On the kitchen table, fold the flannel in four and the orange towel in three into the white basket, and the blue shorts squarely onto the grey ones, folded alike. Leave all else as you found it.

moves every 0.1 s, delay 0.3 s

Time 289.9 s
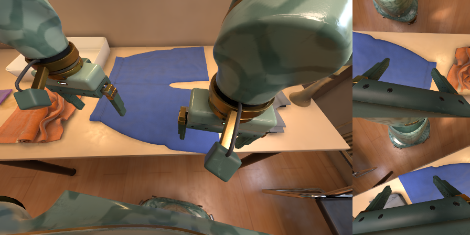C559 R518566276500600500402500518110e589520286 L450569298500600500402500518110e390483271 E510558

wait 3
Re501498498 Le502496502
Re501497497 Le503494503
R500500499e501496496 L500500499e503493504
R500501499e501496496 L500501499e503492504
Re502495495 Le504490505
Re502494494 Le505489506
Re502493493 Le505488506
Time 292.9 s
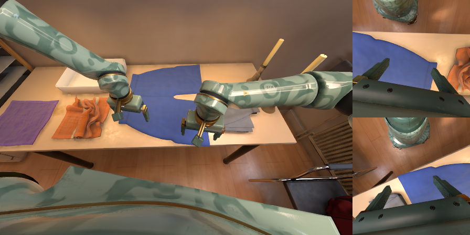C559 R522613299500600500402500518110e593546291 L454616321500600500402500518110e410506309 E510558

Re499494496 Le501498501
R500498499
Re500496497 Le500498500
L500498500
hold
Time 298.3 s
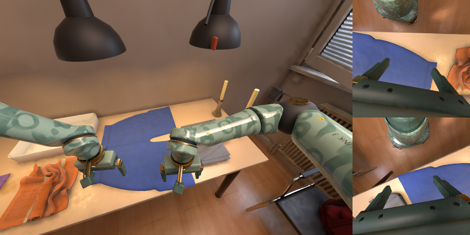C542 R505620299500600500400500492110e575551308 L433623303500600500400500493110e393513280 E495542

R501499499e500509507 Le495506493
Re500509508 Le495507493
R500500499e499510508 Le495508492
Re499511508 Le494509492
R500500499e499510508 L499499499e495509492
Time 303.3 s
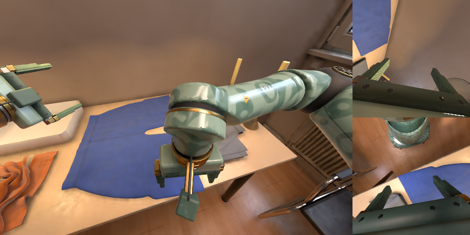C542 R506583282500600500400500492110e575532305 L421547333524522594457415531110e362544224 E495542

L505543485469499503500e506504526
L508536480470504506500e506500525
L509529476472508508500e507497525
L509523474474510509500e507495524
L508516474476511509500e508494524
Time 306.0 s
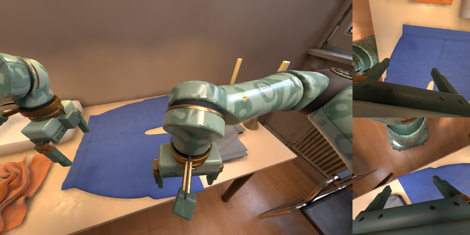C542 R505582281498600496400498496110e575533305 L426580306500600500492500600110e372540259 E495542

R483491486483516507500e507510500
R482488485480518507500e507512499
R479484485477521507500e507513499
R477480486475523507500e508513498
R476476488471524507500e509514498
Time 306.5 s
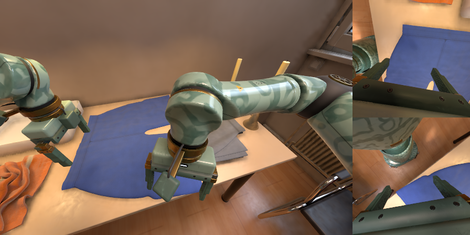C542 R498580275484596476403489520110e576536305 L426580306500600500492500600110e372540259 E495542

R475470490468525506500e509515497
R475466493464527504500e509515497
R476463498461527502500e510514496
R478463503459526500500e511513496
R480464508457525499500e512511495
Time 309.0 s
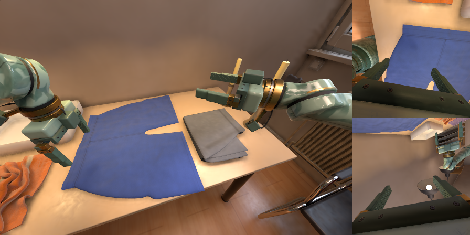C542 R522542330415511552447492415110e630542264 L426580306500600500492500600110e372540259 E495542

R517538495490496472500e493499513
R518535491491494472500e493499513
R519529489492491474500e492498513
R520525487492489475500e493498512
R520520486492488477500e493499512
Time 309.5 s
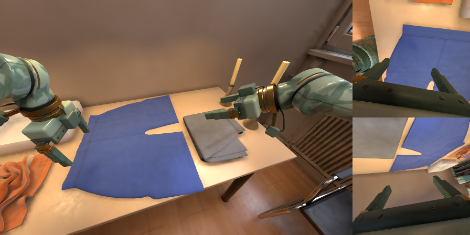C542 R534565332436560547438495422110e629542266 L426580306500600500492500600110e372540259 E495542

R520515485493486478500e493499511
R520512486493485480500e494499510
R519509487494485482500e493498510
R518506489495486483500e494499509
R517503491495486485500e493497509
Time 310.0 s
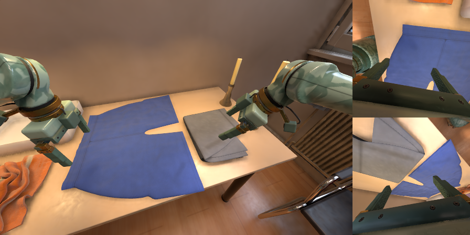C542 R544578325461589525456506410110e626541272 L426580306500600500492500600110e372540259 E495542

R515501492496486487500e495498507
R514500493496487489500e494499507
R512500495497488490500e494500507
R511499496497490492500e496499505
R509499497498491493500e497499504
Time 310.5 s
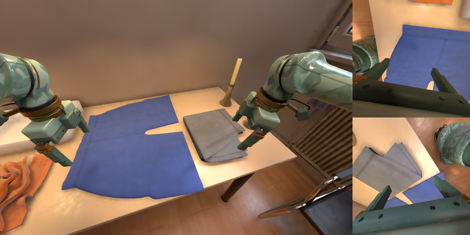C542 R554581319484598508484506401110e623540276 L426580306500600500492500600110e372540259 E495542

R508498498498492494500e497499504
R506498498499494496500
R504499499499496497500
R502499499499497498500
hold
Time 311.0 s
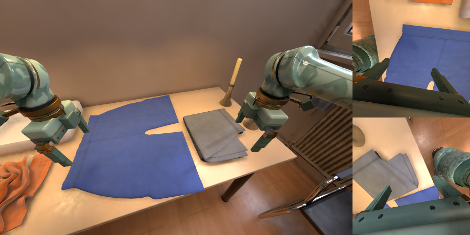C542 R559580317497600501503501400110e621540279 L426580306500600500492500600110e372540259 E495542

hold
hold
hold
R500499499
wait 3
E510497
E534489
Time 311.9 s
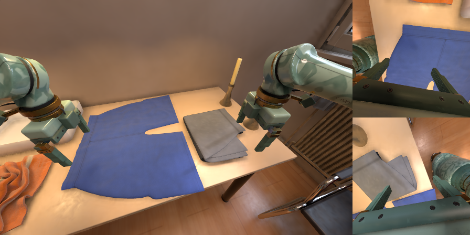C542 R560580317500600500508500400110e620539279 L426580306500600500492500600110e372540259 E495542

E567478
E600466
E626458
E640453
E640453
E627458
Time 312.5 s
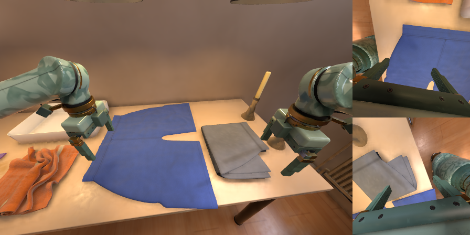C538 R578581300500600500485500401110e628541250 L445581320500600500515500599110e382542286 E508538

E601466
E566478
hold
hold
hold
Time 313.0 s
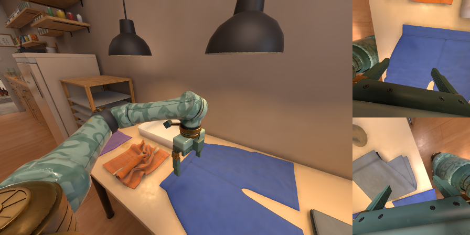C524 R606586231500600500425500434110e612546160 L517587332500600500575500566110e447547347 E548524

hold
hold
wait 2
E489508
E463524
E429547
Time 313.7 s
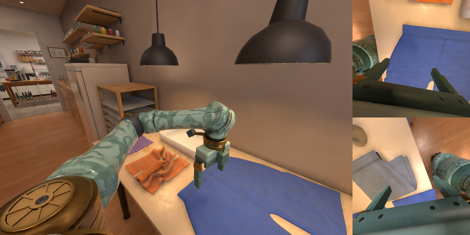C522 R606587218500600500418500443110e603547147 L529588329500600500582500557110e462548352 E555522

E397568
E376582
E369586
E378580
E403564
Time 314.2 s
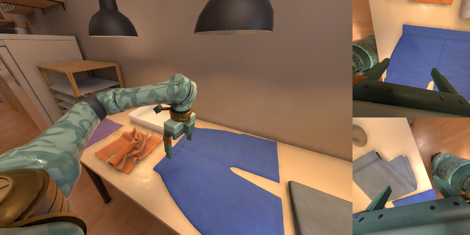C534 R603583252500600500439500421110e622543183 L497583334500600500561500579110e425543335 E537534

E439541
hold
hold
hold
hold
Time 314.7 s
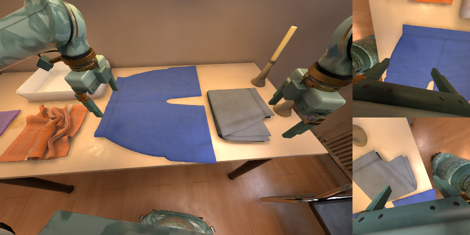C554 R576575306500600500488500401110e628535257 L442576322500600500512500599110e380536286 E506554

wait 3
B500502500
B499506501
B498512502
B498517503
B497522503
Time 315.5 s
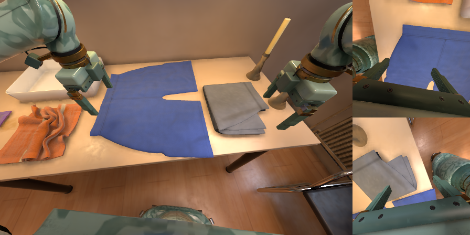C555 R574575308500600500491500400110e627535260 L440575321500600500509500600110e379536284 E505555

B497526504
B496531504
R499499499 B495536505
B494540506
B494544507
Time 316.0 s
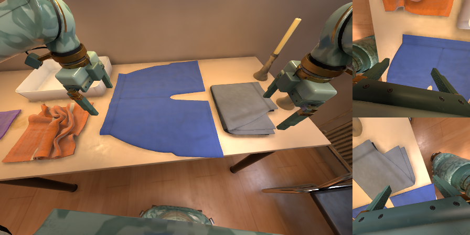C555 R574575308500600500491500400110e627535260 L440575321500600500509500600110e379536284 E505555

B494547507
B494550507
B493554508
B492557508
B492559508
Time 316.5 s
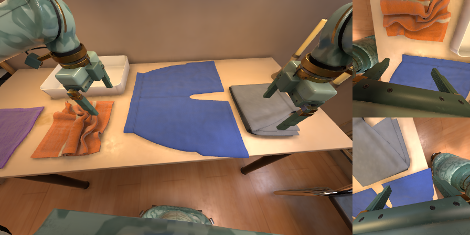C555 R574575308500600500491500400110e627535260 L440575321500600500509500600110e379536284 E505555

B492561509
B492563510
B491564510
B491565509
B491565509
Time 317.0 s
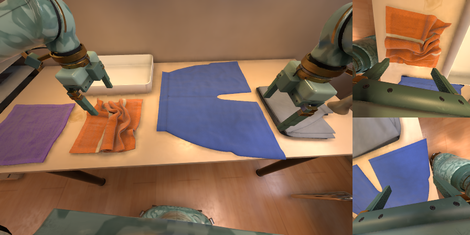C555 R574575308500600500491500400110e627535260 L440575321500600500509500600110e379536284 E505555

B491565510
B491565510
B491564509
B492563509
B492562509
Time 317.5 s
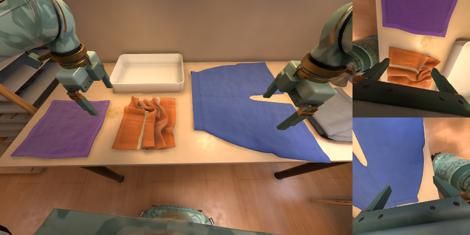C555 R574575308500600500491500400110e627535260 L440575321500600500509500600110e379536283 E505555

B492559509
B492557509
B492554508
B493552507
B494548507
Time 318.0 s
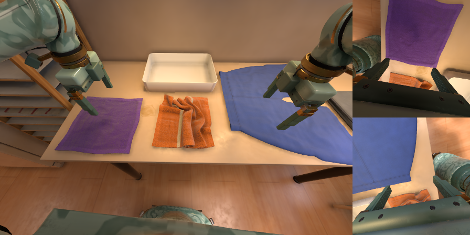C555 R575575308500600500491500400110e627535260 L440575321500600500509500600110e380536283 E505555

B494545507
B494541506
B495536505
B496532505
B497528504
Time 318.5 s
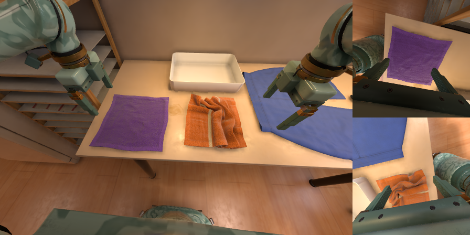C555 R575575308500600500491500400110e627535260 L440575321500600500509500600110e379536283 E505555

B497523503
B498518503
B498513502
B499508501
hold
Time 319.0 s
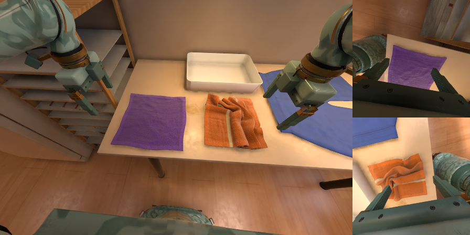C555 R575575308500600500491500400110e627535260 L440575321500600500509500600110e380536283 E505555

hold
R500500500500500500494 L501500500500500500494
R494501503 L502502502500500502500
R486502507500500501485 L503505505500500504489
R479504512500500502500 L506509508501500505500
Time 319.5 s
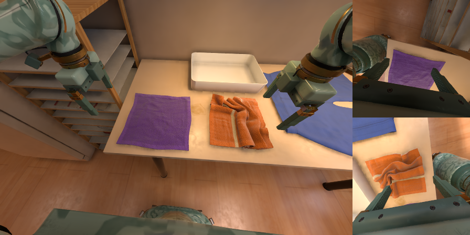C555 R575575308500600500491500400110e627535260 L440575321500600500509500600110e379536284 E505555

R474505515501499503488 L508512510501499507489
R471506516501499503500 L509513511500499508500
R471507517500500503489 L509512512500500508489
R472508517500500503500 L508512512501500508500
R472508517501500503489 L507513512501500508489
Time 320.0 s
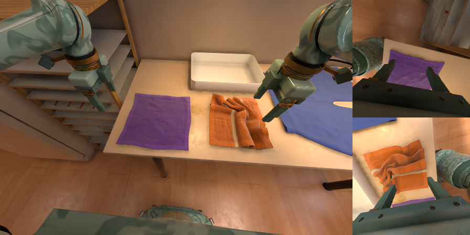C555 R566577313497600500491500400082e622536268 L443579324492600501509500600082e384536289 E505555

R472508517501500503500 L506513512501500507500
R473508517501500503496 L506512513501500507496
R473508518501499503500 L506512513501499505500
R473509518501500503496 L505512512501500503495
R472510518501500502500 L505512512500500502500
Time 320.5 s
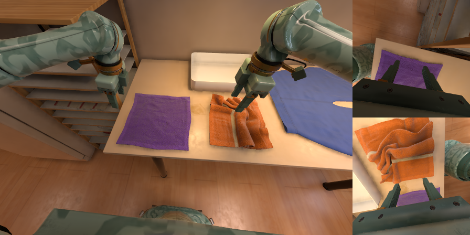C555 R551582322492600500491499400060e612540279 L447586331478597501509501600060e394538297 E505555

R472510518501500503496 L505511512500500503496
R473510519501500503500e474514513 L505511512501500503500
R474511519501500503495 L504511513501500502496
R474512519501500503500 L504512514500500502500
R476512519501500503496 L503512515500500502496
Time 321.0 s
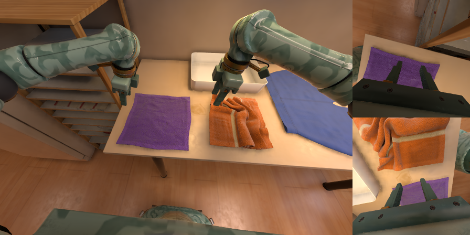C555 R536587332488599500492499400048e599545288 L450593338471596502508501600047e402541302 E505555

R478514520501500502500 L502512516501500502500
R479515520501500502497 L502512517501500502496
R481517520 L502513519
R482519520501501501496 L502514522501501500497e516517503
R484521520 L501515524e518518502
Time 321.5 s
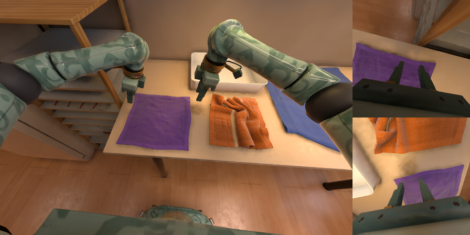C555 R523594343484599500492499400039e584551294 L452599346467594502508501600039e409546305 E505555

R485522519501500500500 L501514524
R489519516 L501511520
R493514512 L501508515
R497507506 L501504509
hold
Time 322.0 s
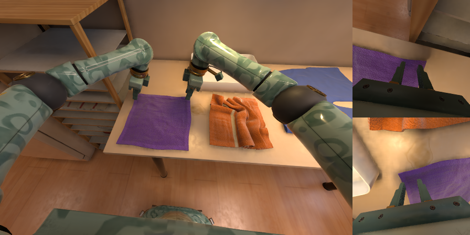C555 R514605353482598500492499400032e568555296 L453607359466594502508501600032e419553306 E505555

hold
L500499499500500500500
R500499500
hold
hold
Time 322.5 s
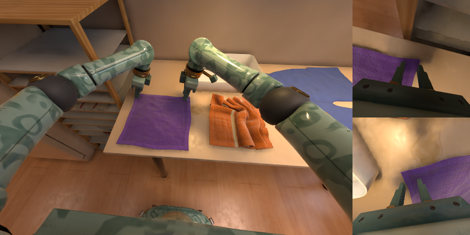C555 R512609357482598501492500400032e563556297 L453609363466594503509500600032e424555307 E505555

hold
L500498499
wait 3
R500501499 L500501499
R500505498 L501504499
R500507498 L502507499
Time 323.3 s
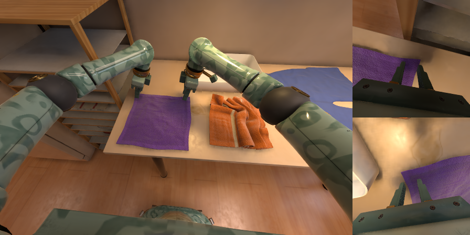C555 R512609357482598501492500400032e563556297 L453609363466594503508500600032e423555307 E505555

R500508498 L502508499
R500507498 L502507499
R500505498 L501504499
R500503499 L500503499500500500497
R500502500 L500503499
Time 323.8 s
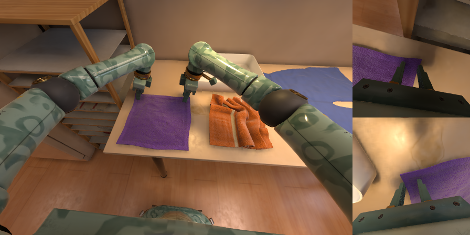C555 R512612356483598501492500400032e563557296 L454612363466594503508500600032e424556307 E505555

R500502500 L500503499
R500503500
R500503500
R499503500500500500497
R500503499500500500508
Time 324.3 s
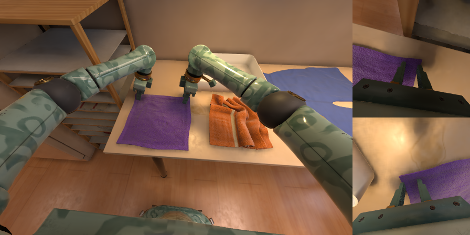C555 R512614356483598501492500400032e563559296 L454613363466594503509500600029e425557307 E505555

R500502499
hold
R500502500
hold
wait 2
R500502499500500500496 L500503499500499500496
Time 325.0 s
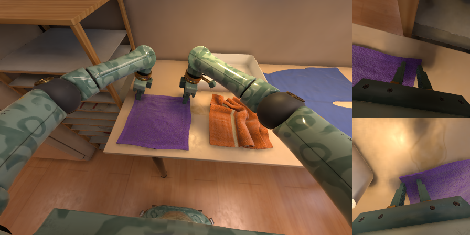C555 R512615356483598501492500400029e563559296 L454613363466594503509500600029e425557307 E505555

L500503498
R500503498500500500495 L500502497500500500493
R500503497 L499503497
R500502497500500500496 L499503497499500500496
R500503497 L499503496
R500503498500500500496 L499503497500500500496
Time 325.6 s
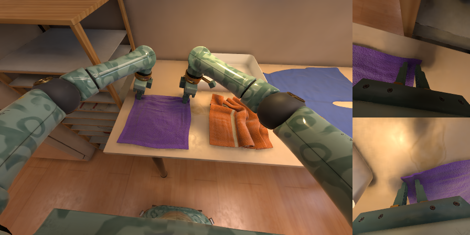C555 R512615356482598501492500400021e563559296 L454613362465594503508499600021e424557307 E505555

R500503497 L499503497
R500503497500500500497 L499503497499500500496
R500503497 L499503497
R500503497499500500497 L499503497500500500497
R499503497 L499503497
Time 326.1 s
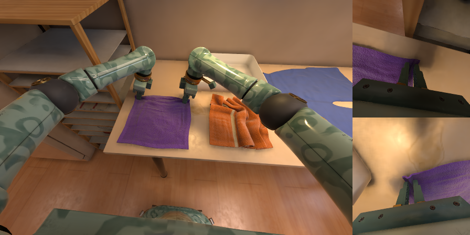C555 R511615355482598502492500400009e564560296 L454613361466594503508499600008e423557307 E505555

R499503497 L499503497
R500503497 L499503497
R500503497 L499503497
L499503497499500500490
L499503498
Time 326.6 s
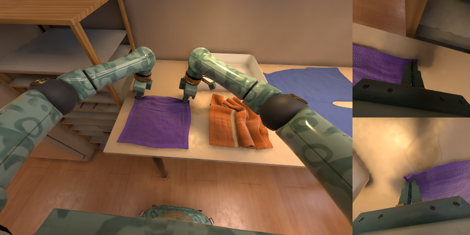C555 R511615354482598501492500400005e565560296 L454613360466594504508499600005e422557306 E505555

hold
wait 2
R500500497 L499500497
R500496495 L499497496
R500492494 L499492494
R500487493 L499487492
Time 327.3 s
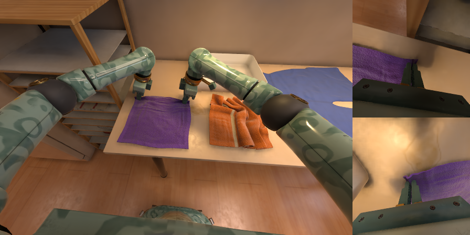C555 R511615353482598501492500400005e565560295 L454613360466594503508500600004e422557306 E505555

R499485491 L499485491
R499486491 L500486492
R500489493 L500489494
R500492495 L499492496
L500495497
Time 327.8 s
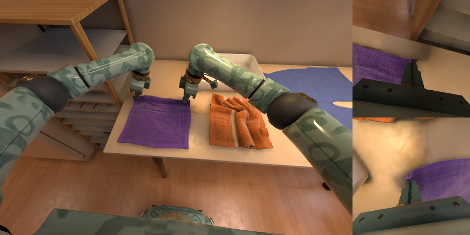C555 R511610349482598501492500400005e569559295 L454608356466594503508500600004e418554306 E505555

L500498498
hold
R500499499
hold
hold
R500497498501500499500 L500497498
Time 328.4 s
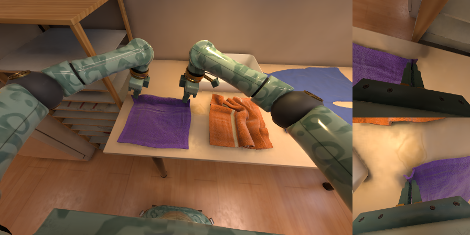C555 R511607348482598501492500400005e571558295 L454605354466594503508500600004e417552306 E505555

R500493496 L500493496501500499500
R500489492502501499500 L500489492
R499486489502501499500 L499486489502500499500
R499485488502500499500 L499485488
R499486487502500499500 L499486488501500499500
R499488487502500499500 L499488488502501499500
